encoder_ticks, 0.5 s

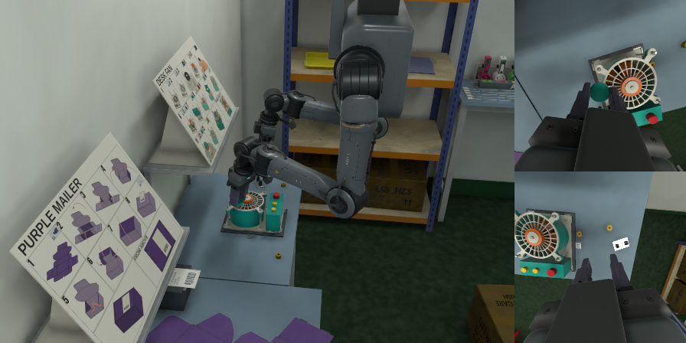R joints -20 -4 -2 126 -14 -94 -2, 350 -194 185, 21 6 -98, 27 -96 0, 36. L joints -4 4 -30 106 1 -88 3, 393 54 134, 19 -9 -98, -45 -90 0, 36. Torso joints 602. Base. Camera 101 1527 1134, 13 -85 -51, -99 -15 0
1821,2004,2026,3484,1886,973,2030,36,1998,2089,1709,3253,2057,1045,2079,36,602,0,0,2048

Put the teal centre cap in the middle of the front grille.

1821,2005,2025,3484,1886,973,2031,36,2057,2092,1563,3224,2095,1027,2189,30,602,0,0,2048
